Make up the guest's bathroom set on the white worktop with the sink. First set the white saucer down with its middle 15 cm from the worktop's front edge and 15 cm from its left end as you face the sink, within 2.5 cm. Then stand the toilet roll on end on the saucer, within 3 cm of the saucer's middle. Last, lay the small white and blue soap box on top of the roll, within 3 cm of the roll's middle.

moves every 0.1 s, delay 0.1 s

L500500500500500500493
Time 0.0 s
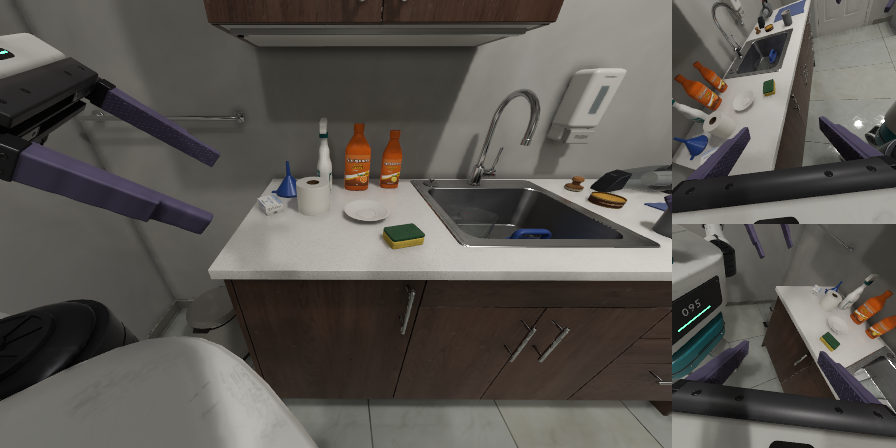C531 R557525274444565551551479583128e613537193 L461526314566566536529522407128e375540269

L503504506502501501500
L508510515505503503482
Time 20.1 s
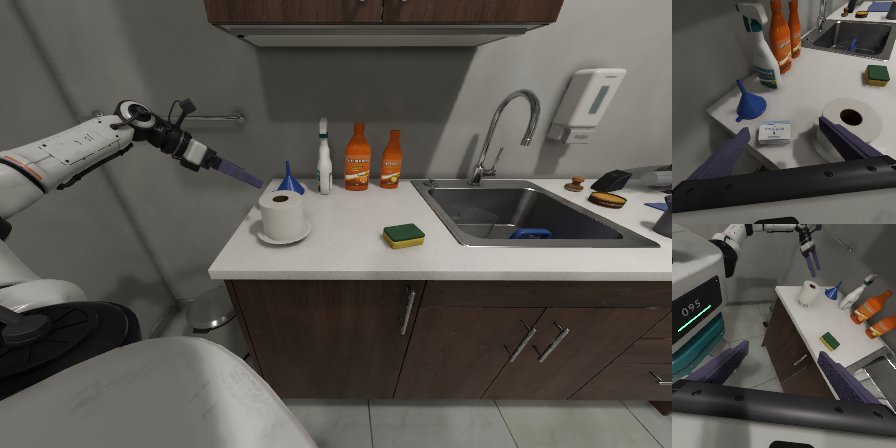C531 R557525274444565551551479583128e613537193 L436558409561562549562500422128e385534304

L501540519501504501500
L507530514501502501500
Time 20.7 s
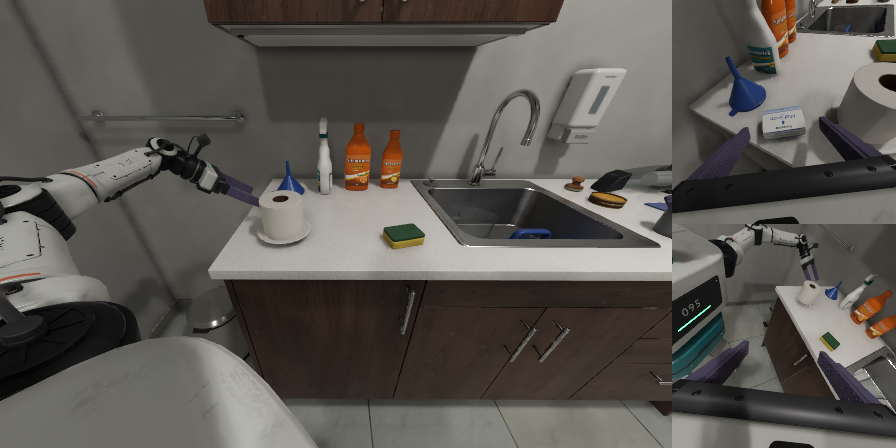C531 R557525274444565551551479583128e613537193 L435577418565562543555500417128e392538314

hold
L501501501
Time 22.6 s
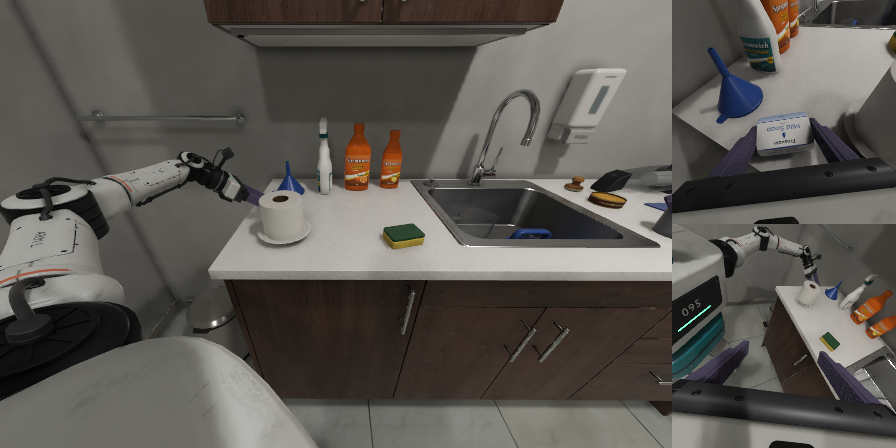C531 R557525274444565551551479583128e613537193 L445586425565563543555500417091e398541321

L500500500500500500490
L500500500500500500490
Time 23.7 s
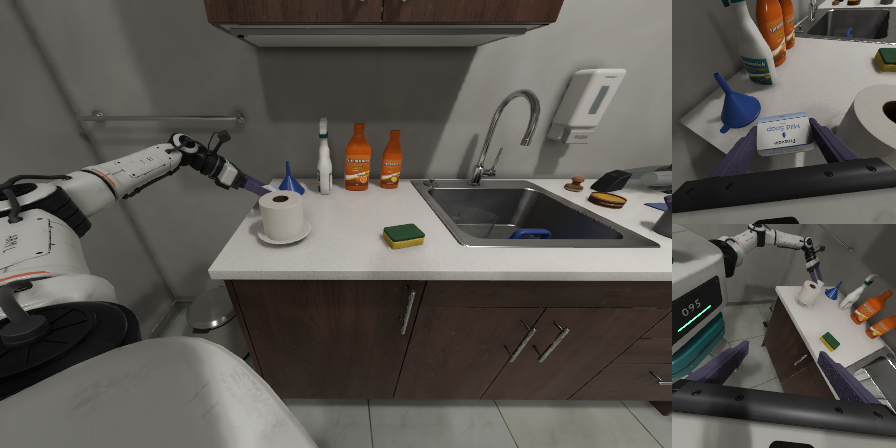C531 R557525274444565551551479583128e613537193 L448574421565563544556500417090e394539317

hold
hold
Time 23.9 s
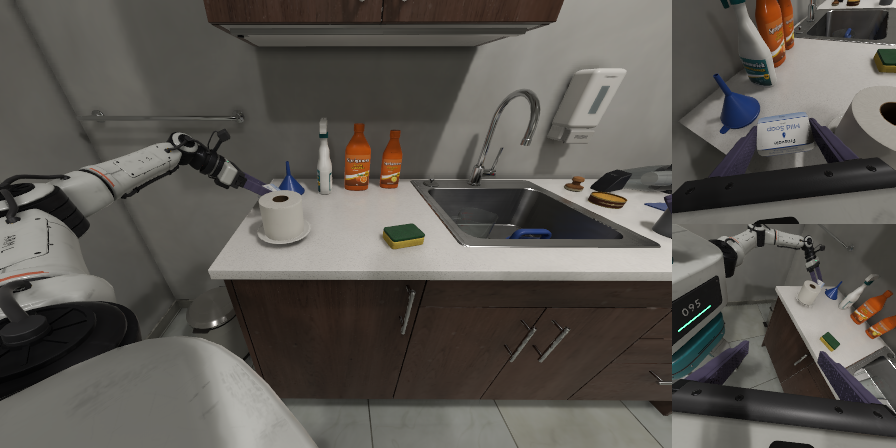C531 R557525274444565551551479583128e613537193 L448574420565563543556500417090e394539317

L500489499
L502476497500499500500
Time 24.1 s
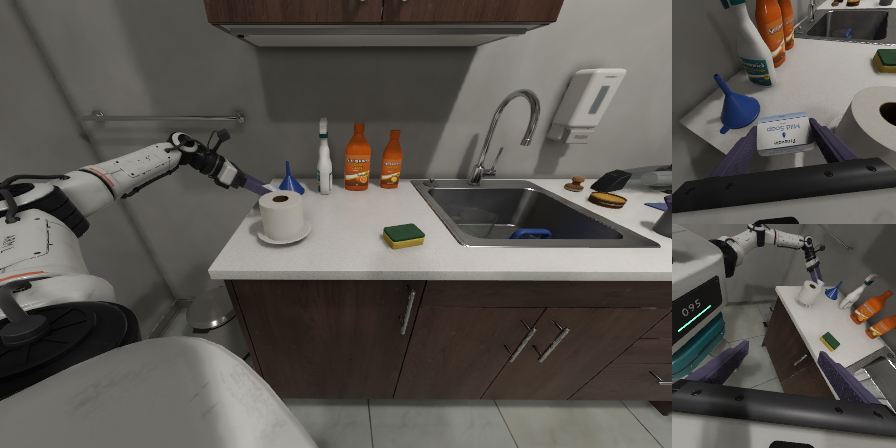C531 R557525274444565551551479583128e613537193 L448573420565563543555500417090e394539317

L506465489500497500500e494500493
L510460481500494500500
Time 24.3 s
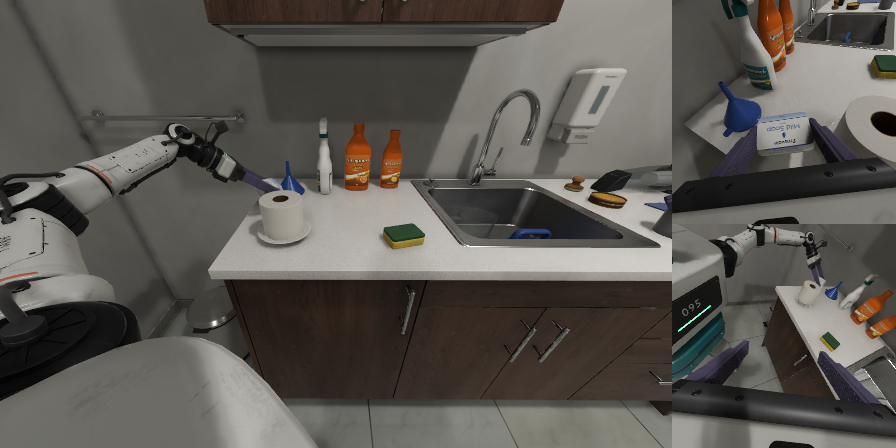C531 R557525274444565551551479583128e613537193 L448567419564563544557500418090e394538317

L514461473500491500500
L517468465500490500500
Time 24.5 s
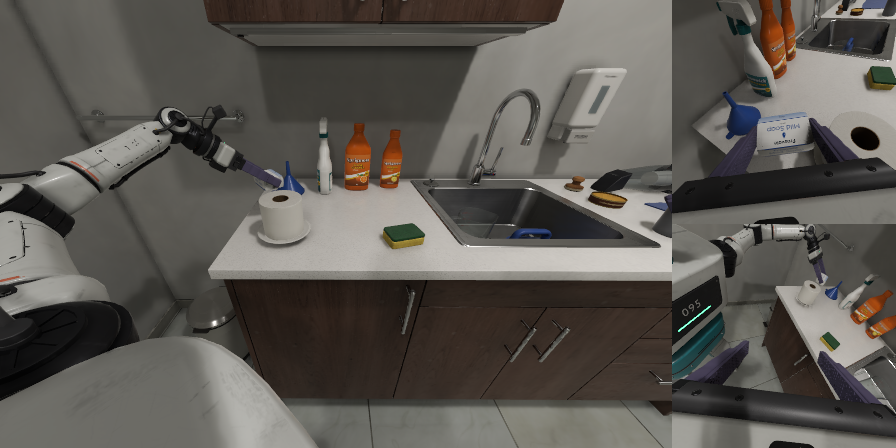C531 R557525274444565551551479583128e613537193 L451558414561563548561501421090e391538314

L520476460500488499500
L521485457499487499500e485491472
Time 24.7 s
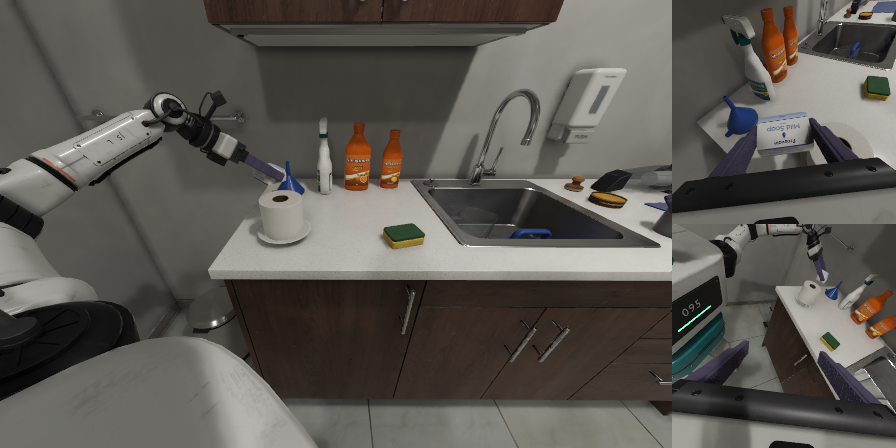C531 R557525274444565551551479583128e613537193 L455551406556563554568501427090e388536308

L522497456499487499500e488494475
L521506460500488499500e490491476
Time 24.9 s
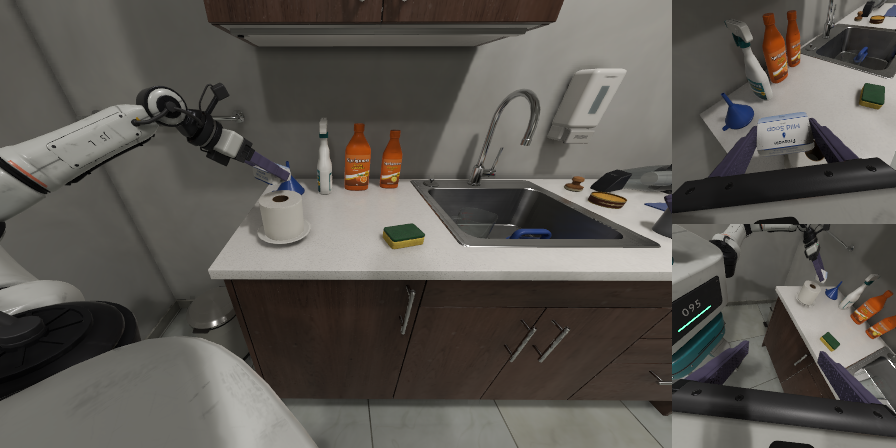C531 R557525274444565551551479583128e613537193 L459549397550563559576501435090e384534302

L514515472500492499500e495493484
L507520486499497499500
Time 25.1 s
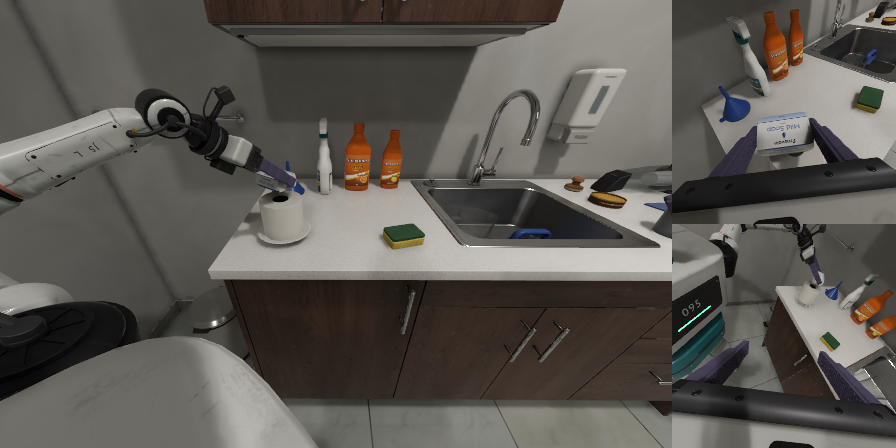C531 R557525274444565551551479583128e613537193 L463551389545562564581501441090e382532296

L503519496
L501514499499500500500
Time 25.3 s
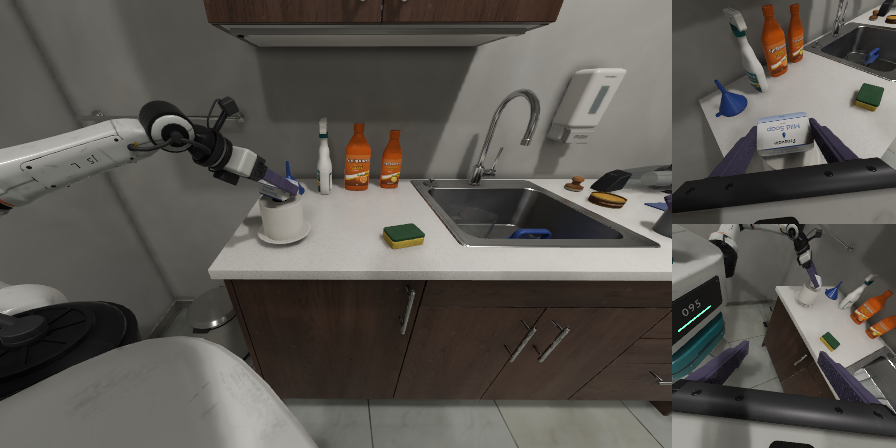C531 R557525274444565551551479583128e613537193 L464555387545562564582500443090e381531294

L500507499
hold
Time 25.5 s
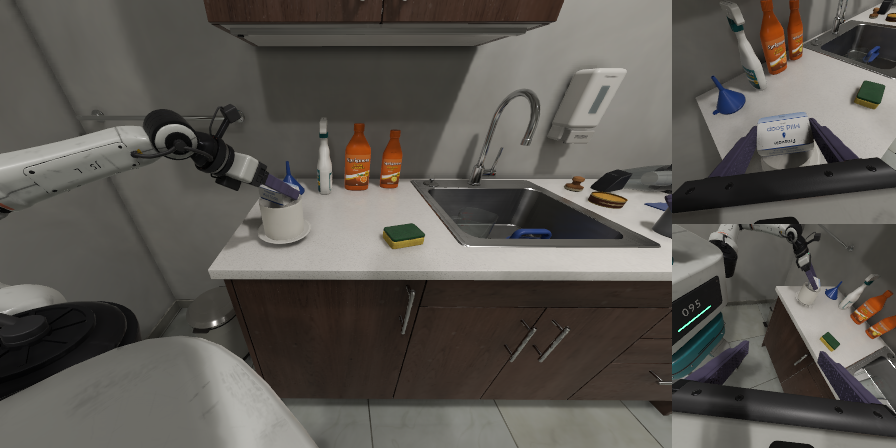C531 R557525274444565551551479583128e613537193 L464558387545562564582500443090e380531293

hold
L500501500499500500536
hold
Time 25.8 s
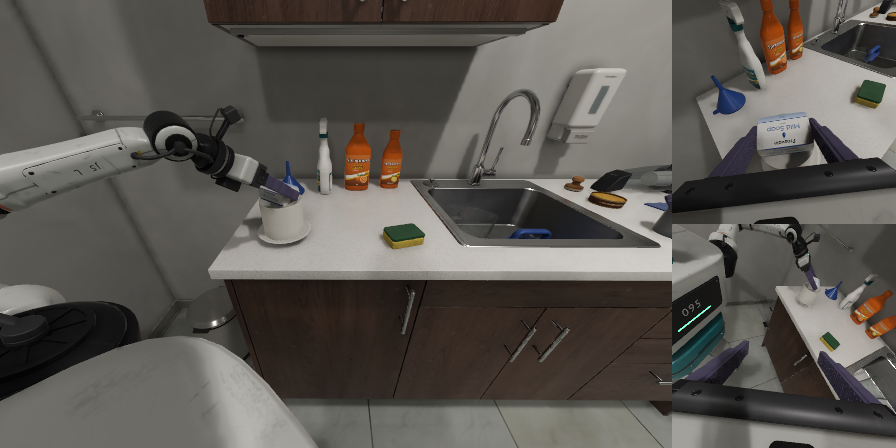C531 R557525274444565551551479583128e613537193 L464558387545562564582501443090e380531293

hold
hold
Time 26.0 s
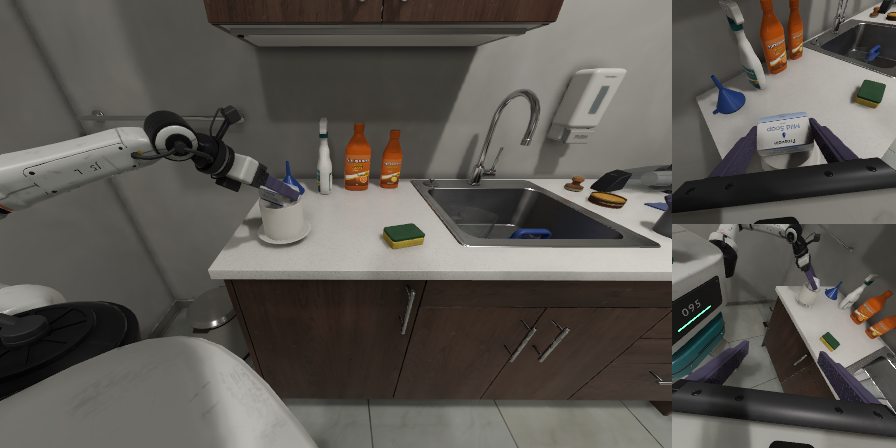C531 R557525274444565551551479583128e613537193 L464558387545562564582500443091e380531293

hold
hold
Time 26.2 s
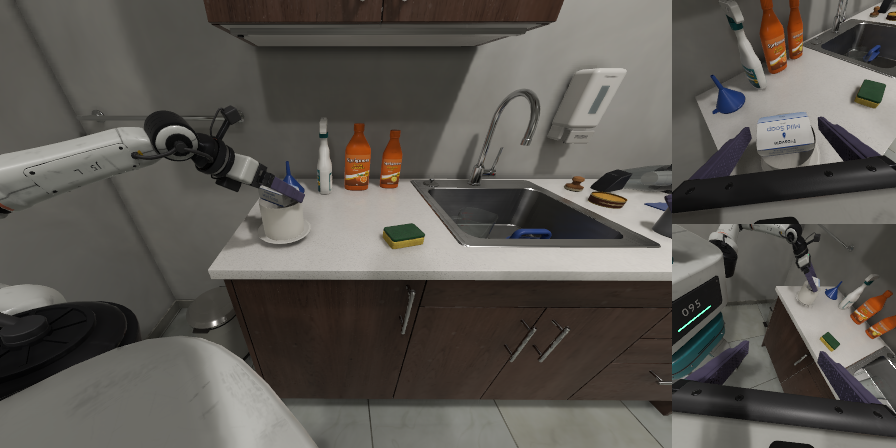C531 R557525274444565551551479583128e613537193 L464558387545563564582500443126e380531293

hold
hold
L496492495
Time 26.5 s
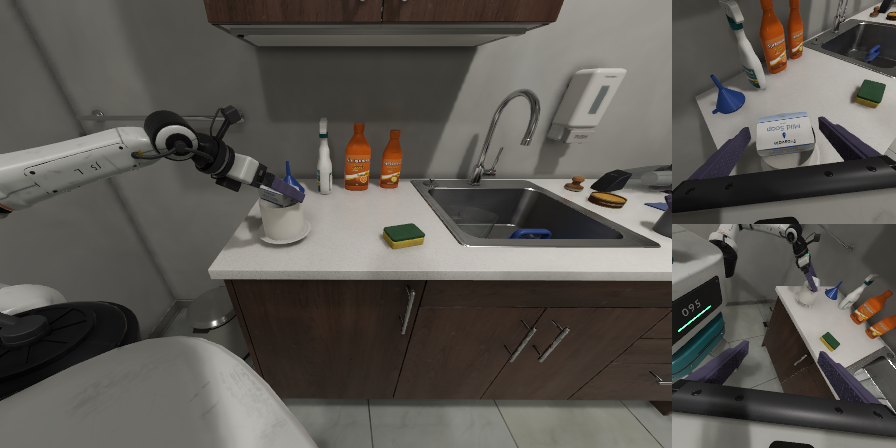C531 R557525274444565551551479583128e613537193 L464558387545563564582500443126e380531293

L492484488
L488477482
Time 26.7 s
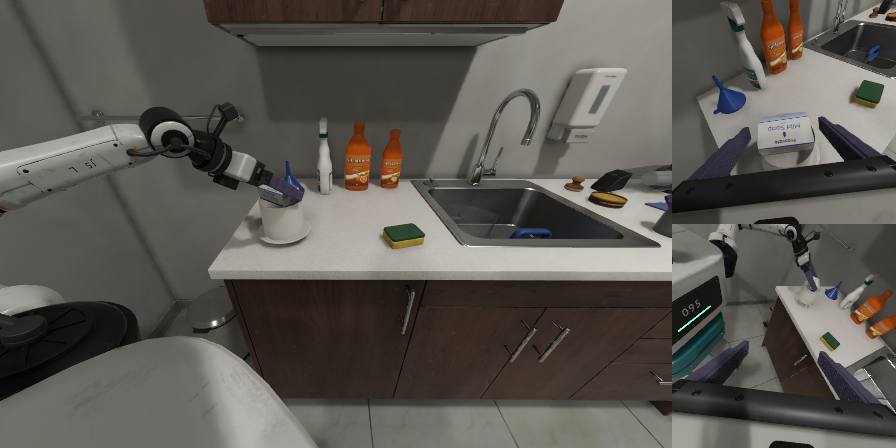C531 R557525274444565551551479583128e613537193 L463556385545563564582500443126e380531292

L486471479
L483467476
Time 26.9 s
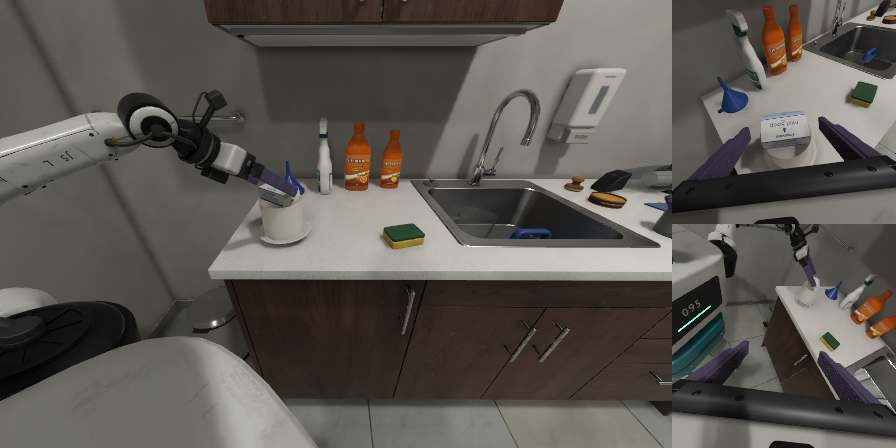C531 R557525274444565551551479583128e613537193 L460550381544563564582500443126e379531289

L482467475
L484468476
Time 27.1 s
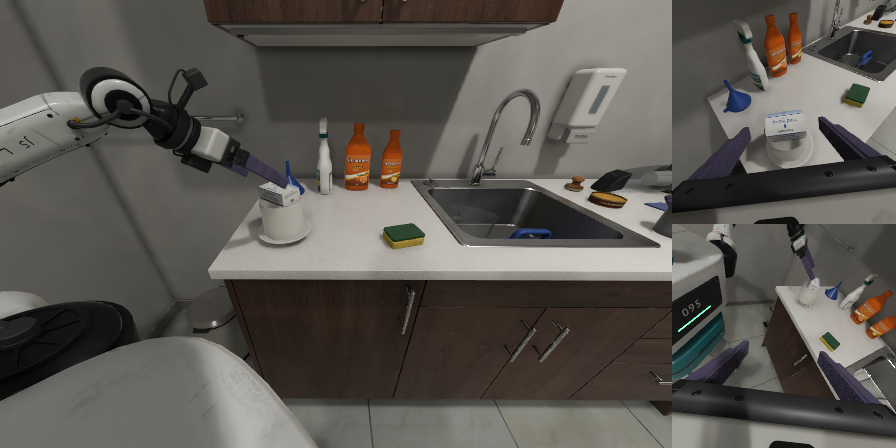C531 R557525274444565551551479583128e613537193 L456543375544562564582500443126e378531284

L485471478
L489478483e499502495
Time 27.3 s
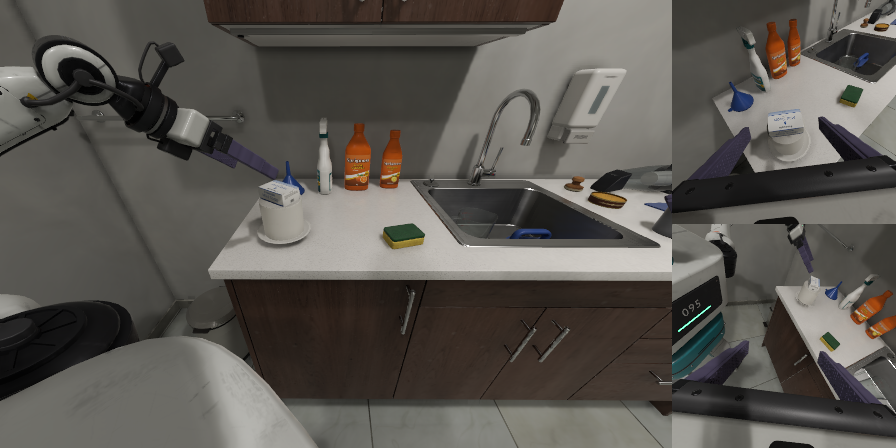C531 R557525274444565551551479583128e613537193 L453536370545562564582500443126e377531281

L492485489
L497493495
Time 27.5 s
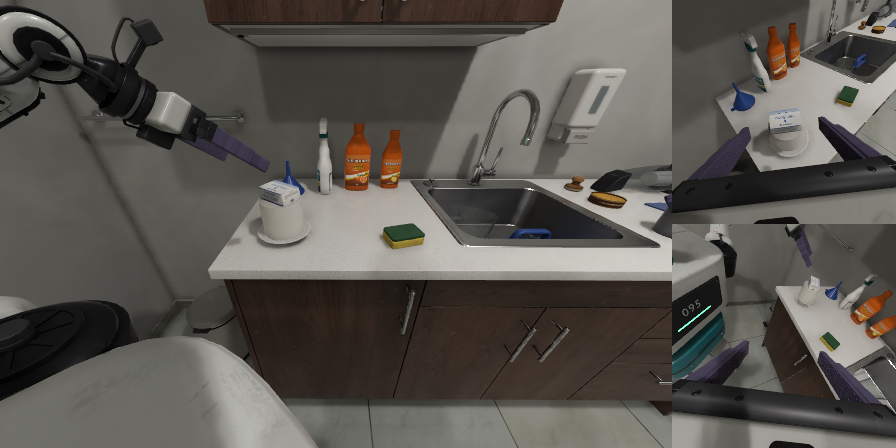C531 R557525274444565551551479583128e613537193 L451532367545562564582500443126e377531279

L499498499
hold
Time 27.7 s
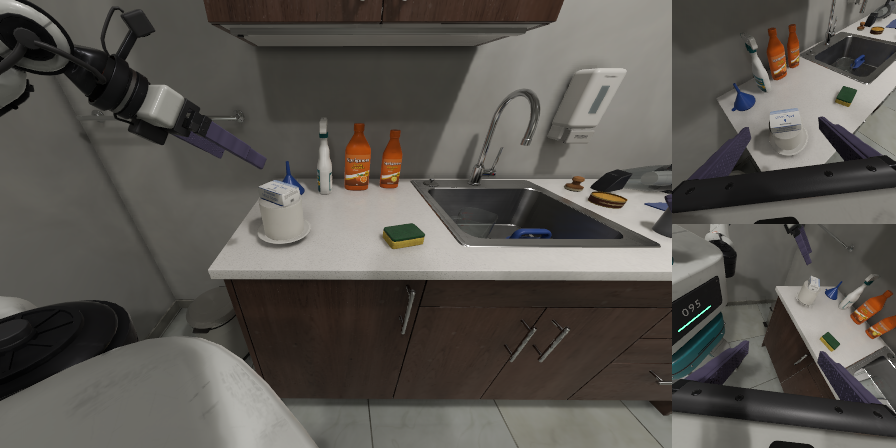C531 R557525274444565551551479583128e613537193 L450530366545563564582500443126e377531279

hold
hold
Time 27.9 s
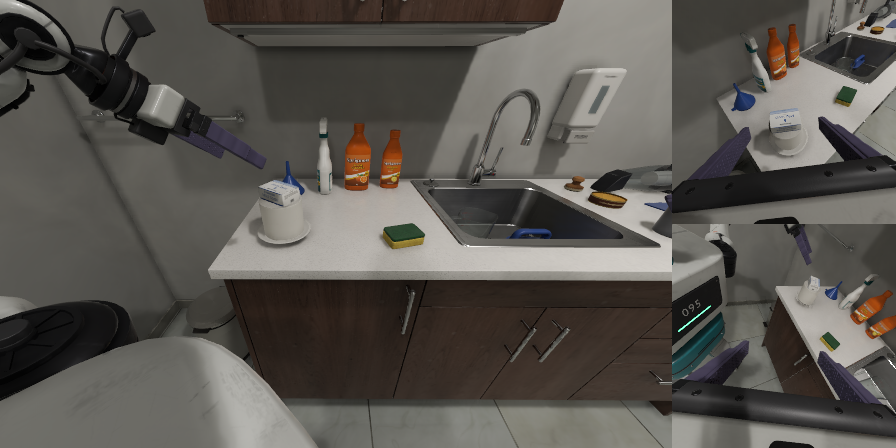C531 R557525274444565551551479583128e613537193 L450531366545563564582500443126e377531279

hold
hold
